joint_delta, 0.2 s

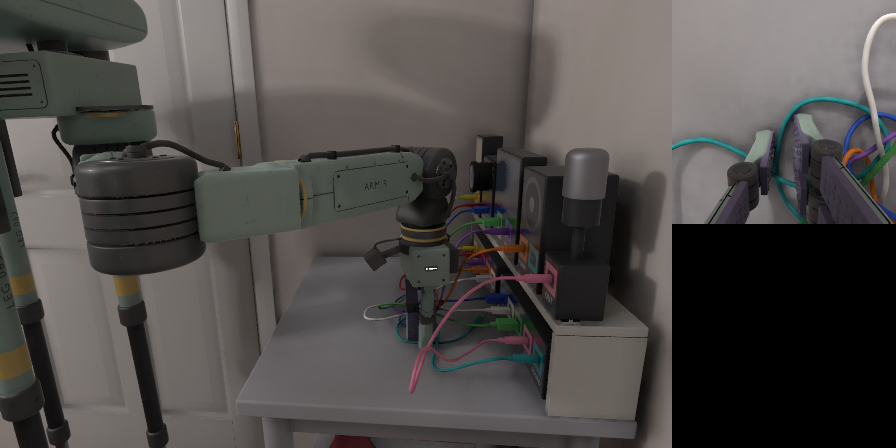R joints 58 92 -91 110 91 -88 41, 699 -26 18, 1 0 -100, -19 98 0, 14. Torso joints 605. Base. Camera 659 -620 350, -14 96 -26, 99 13 -4

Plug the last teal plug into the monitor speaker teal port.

R500500500499499500500486 B500500500
